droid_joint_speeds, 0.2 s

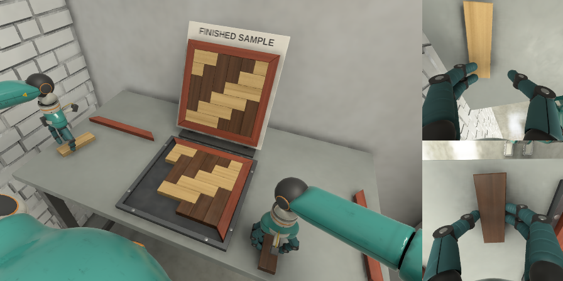R joints 128 98 -108 137 96 -72 -30, 358 -285 19, 1 0 -100, -3 100 0, 42, tips 0 -30 145, 12 29 147, -12 29 147. L joints 83 106 -62 99 -75 84 -91, 443 488 53, -1 -1 -100, -29 -96 1, 53, tips 0 36 145, 12 -34 147, -12 -34 147. Torso joints 402. Base. Camera -3 -226 680, 71 25 -66, 36 -93 3

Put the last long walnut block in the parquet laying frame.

[0.07, 0.04, 0.06, 0.00, 0.10, -0.09, -0.03, 0.81, 0.000, 0.077, -0.029, 0.000, -0.062, -0.020, 0.000, -0.057, -0.020, 0.00, 0.00, 0.00, 0.00, 0.00, 0.00, 0.00, 0.58, 0.000, 0.000, 0.000, 0.000, 0.000, 0.000, 0.000, 0.000, 0.000, 0.000, 0.000, 0.000, 0.00]
